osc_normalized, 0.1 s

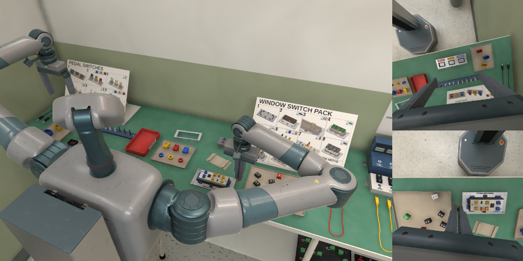R 475 -253 91, 0 -1 -100, 9 100 0, 5. L 436 588 301, 0 0 -100, 0 100 0, 128. Base. Camera -295 -442 992, 69 34 -64, 42 -91 -3

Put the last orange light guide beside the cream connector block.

[-0.017, 0.126, -0.014, -0.006, -0.001, 0.052, 1.00, 0.000, 0.000, 0.000, 0.000, 0.000, 0.000, -1.00, 0.000, 0.000, 0.000]
